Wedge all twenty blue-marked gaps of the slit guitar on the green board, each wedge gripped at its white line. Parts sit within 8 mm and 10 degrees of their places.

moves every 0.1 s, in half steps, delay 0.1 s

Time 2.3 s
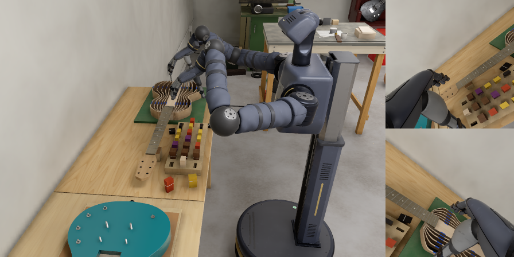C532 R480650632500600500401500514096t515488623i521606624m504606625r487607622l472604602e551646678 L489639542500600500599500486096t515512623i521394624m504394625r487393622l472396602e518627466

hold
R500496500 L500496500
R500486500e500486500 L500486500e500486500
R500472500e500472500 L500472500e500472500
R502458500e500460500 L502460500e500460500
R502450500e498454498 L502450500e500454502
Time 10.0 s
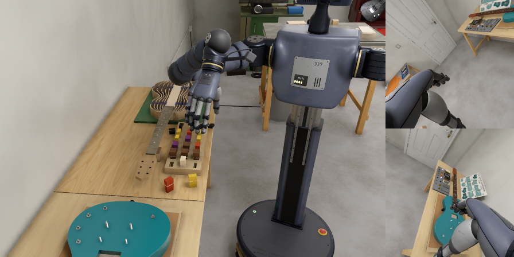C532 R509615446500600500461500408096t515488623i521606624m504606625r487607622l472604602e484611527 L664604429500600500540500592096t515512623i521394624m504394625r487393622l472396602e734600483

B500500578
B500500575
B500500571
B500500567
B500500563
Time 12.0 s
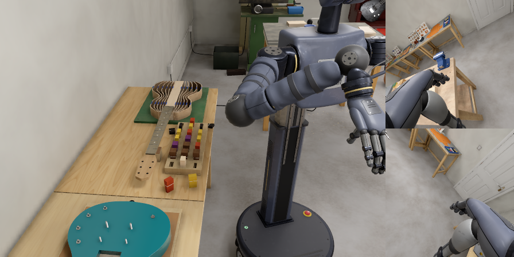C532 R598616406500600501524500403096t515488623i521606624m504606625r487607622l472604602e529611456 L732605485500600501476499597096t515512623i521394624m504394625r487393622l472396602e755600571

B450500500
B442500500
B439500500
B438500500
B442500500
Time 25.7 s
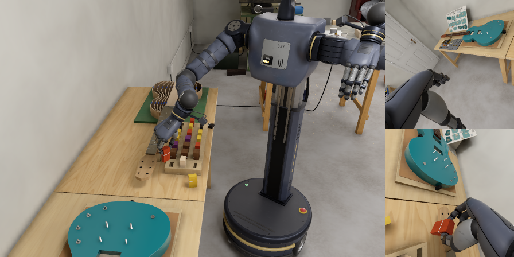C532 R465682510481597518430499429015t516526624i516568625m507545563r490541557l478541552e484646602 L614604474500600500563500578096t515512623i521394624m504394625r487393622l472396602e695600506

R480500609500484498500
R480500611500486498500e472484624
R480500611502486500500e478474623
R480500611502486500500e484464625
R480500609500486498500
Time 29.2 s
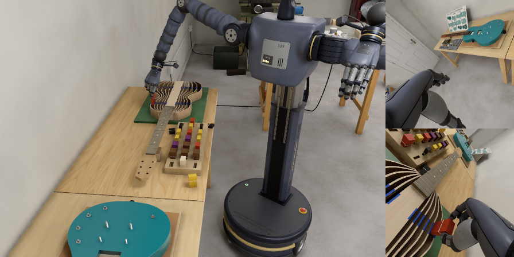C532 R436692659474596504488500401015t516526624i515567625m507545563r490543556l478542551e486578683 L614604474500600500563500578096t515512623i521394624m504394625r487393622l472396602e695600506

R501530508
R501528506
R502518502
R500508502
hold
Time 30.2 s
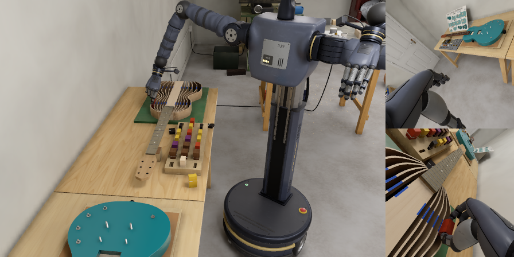C532 R436701661474596503488500401015t516526624i515567625m507545563r490543556l478542551e485584684 L614604474500600500563500578096t515512623i521394624m504394625r487393622l472396602e695600506

hold
hold
R500496500t501516496i502485496
R500494500t500505499i501495499
R500468500t500499500i500501500
R502436496t500498500i500502500
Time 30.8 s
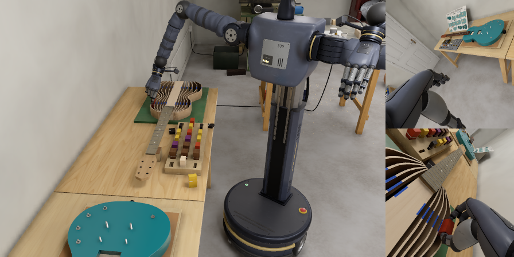C532 R436701661474596503488500401016t516526624i515568625m507545563r490543556l478542551e485584684 L614604474500600500563500578096t515512623i521394624m504394625r487393622l472396602e695600506

R511422475500502500500t500497500i500503500
R520430449500506500500t500492500i500507500m500499504r500499502l500499501
R526458423498514498500t499493500m500500506r500498506l501498506
R528486408498520498500i500505500m500500506r500499505l500499504
R527502418498520496500m500500506r500499503l500499503
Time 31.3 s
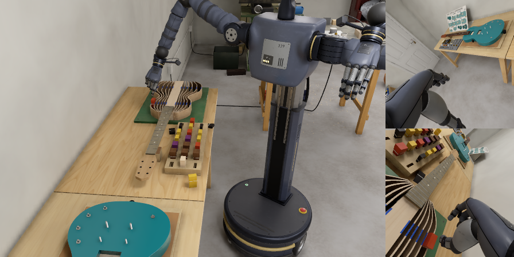C532 R439685651474596505483500401025t516519624i515574625m507544566r490542558l478541552e490569682 L614604474500600500563500578096t515512623i521394624m504394625r487393622l472396602e695600506

R521504437498516498500m500499505r500500502l501498503
R518504448498512498500m500499504r500500502l501498503
R519502450498510498500r500500502
R517502452498510498500r500500502
R517502454498510498500r500500502l500501501
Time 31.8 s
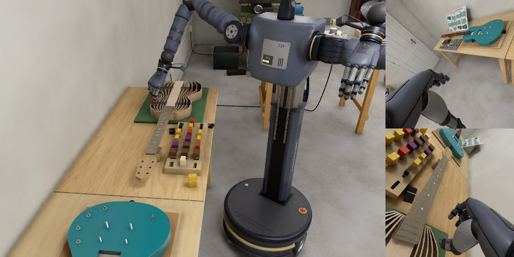C532 R445685634477597507469499405028t515517624i515576625m507543574r490541563l479538558e495576691 L614604474500600500563500578096t515512623i521394624m504394625r487393622l472396602e695600506

R515502456500510500500r500500502
R511500458500510500500l500501501
R515500452498510498500r500499501
R522502429498516498500r500499501
R530504404498522498500
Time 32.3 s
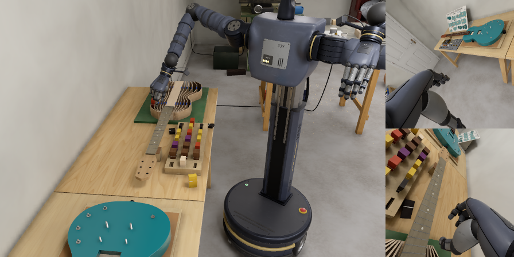C532 R450686622479597508460499408028t515517624i515576625m507543574r490541565l479539559e497591698 L614604474500600500563500578096t515512623i521394624m504394625r487393622l472396602e695600506

R532502394496524498500
R533502396498524498500
R533502396498524498500
R535502396498524498500
R535504396498524498500
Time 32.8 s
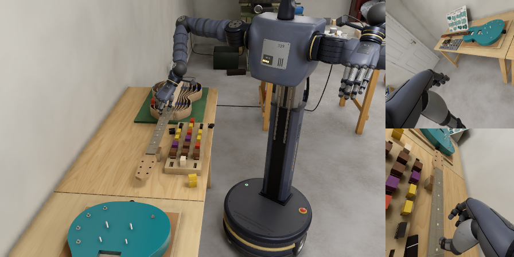C532 R458687595483598510442498419028t515517624i515576625m507543574r490540566l479539559e482605684 L614604474500600500563500578096t515512623i521394624m504394625r487393622l472396602e695600506

R535506396498524498500
R535504396498524498500
R535504397498524498500
R535504397498524498500e476538372
R535504397498524496500e486530371
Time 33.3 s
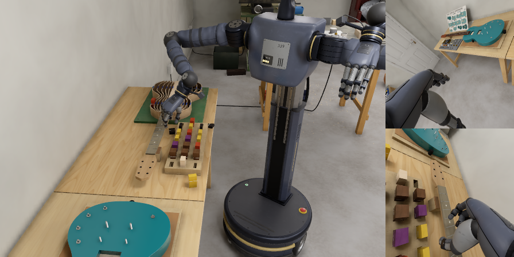C532 R468688567487599511425497434028t515517624i515576625m507543574r490540566l479539559e468618653 L614604474500600500563500578096t515512623i521394624m504394625r487393622l472396602e695600506

R533502396498524498500e498530371
R535502396498524498500e510530374
R535506397498524498500e520528377
R535504397496524498500e529524382
R535504397496522498500e538520387
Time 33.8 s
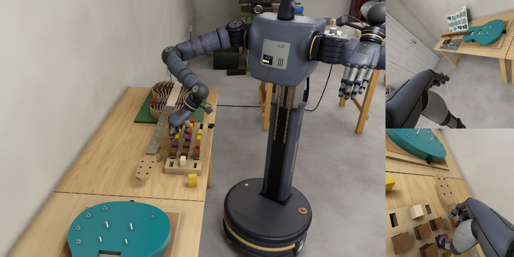C532 R477689540492599511412498453028t515517624i515576625m507543574r490540566l479539559e469626619 L614604474500600500563500578096t515512623i521394624m504394625r487393622l472396602e695600506

R535502396498522498500
R535504396498524498500
R533506398496524498500
R533516402496524498500
R530528410496522498500e581512410
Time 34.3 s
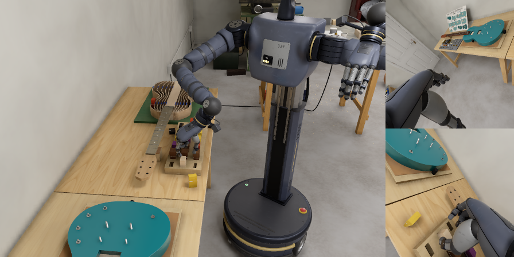C532 R486690515496599510404499471028t515517624i515576625m507543574r490540566l479539559e483631589 L614604474500600500563500578096t515512623i521394624m504394625r487393622l472396602e695600506

R520546441e564516439
R507552473498504500500e539518471
R499536494
hold
hold
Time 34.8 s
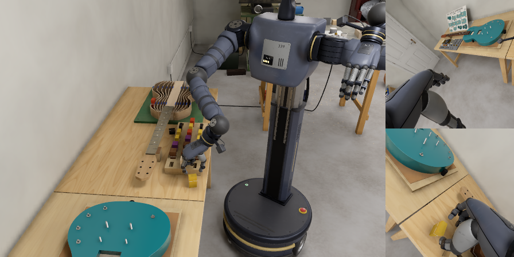C532 R492700498499600509401501484028t515517624i515576625m507543574r490540566l479539559e498635575 L614604474500600500563500578096t515512623i521394624m504394625r487393622l472396602e695600506

hold
R500516498
R498530498500498500500
R498536500
R498532500
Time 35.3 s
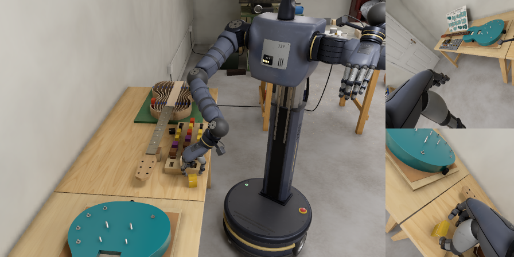C532 R492704498499600509402500483028t515517624i515576625m507543574r490540566l479539559e499636575 L614604474500600500563500578096t515512623i521394624m504394625r487393622l472396602e695600506

R500518500
hold
R502500500
Rt500508500i500492500
Rt500512500i500489500
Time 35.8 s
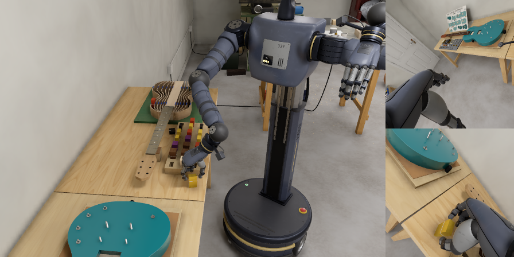C532 R491708498499600509402500482028t515517624i515576625m507543574r490540566l479539559e500638575 L614604474500600500563500578096t515512623i521394624m504394625r487393622l472396602e695600506

Ri500489500
Rt500507500i500496500
Rt500502499i500495498r500500499
Rt501508498i502489497m500500497r500500497l500500498
Rt501512496i502485495l501500497
